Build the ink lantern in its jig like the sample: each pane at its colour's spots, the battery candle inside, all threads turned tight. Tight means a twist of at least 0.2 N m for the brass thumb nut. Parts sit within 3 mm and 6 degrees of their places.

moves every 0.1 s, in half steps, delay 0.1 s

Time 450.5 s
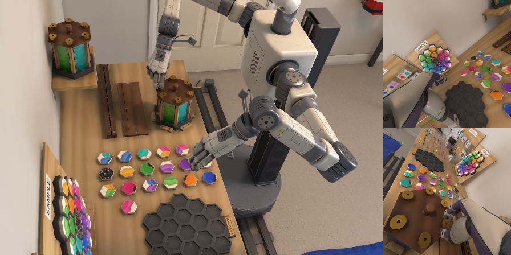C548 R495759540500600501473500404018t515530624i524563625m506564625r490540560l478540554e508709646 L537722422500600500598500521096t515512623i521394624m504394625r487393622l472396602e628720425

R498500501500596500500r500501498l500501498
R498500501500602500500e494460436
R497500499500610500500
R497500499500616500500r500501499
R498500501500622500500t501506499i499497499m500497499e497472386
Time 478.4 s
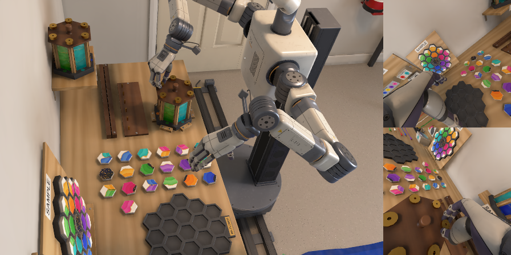C548 R496759540500600500432500427015t513531624i524560625m506562625r490543556l478542551e507706642 L537723422500600500598500521096t515512623i521394624m504394625r487393622l472396602e628720425

R498498501503544501500
R498498501503520501500t511530487i496484493
R497498503500506500500
hold
hold
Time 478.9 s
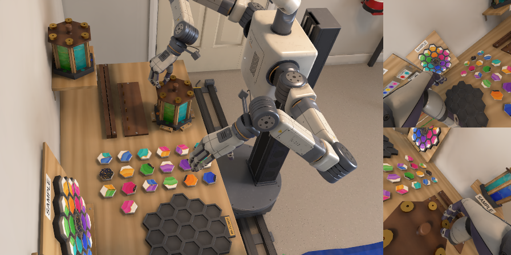C548 R496759540500600500416500446015t514531624i524561625m506562625r490543556l478542551e507703637 L537723422500600500598500521096t515512623i521394624m504394625r487393622l472396602e628720425

R499500503500528500500
R499500503500552500500
R499498503501546502500
hold
R497498503
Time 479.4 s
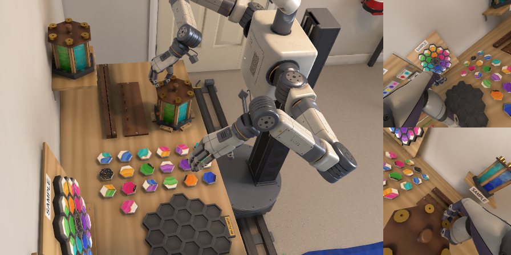C548 R496759540500600500406500466016t514531624i524561625m506563625r490543556l478542551e506701631 L537723422500600500598500521096t515512623i521394624m504394625r487393622l472396602e628720425

hold
hold
R497500503502530499500e499488475
R497500503502552499500
R497498503502546499500
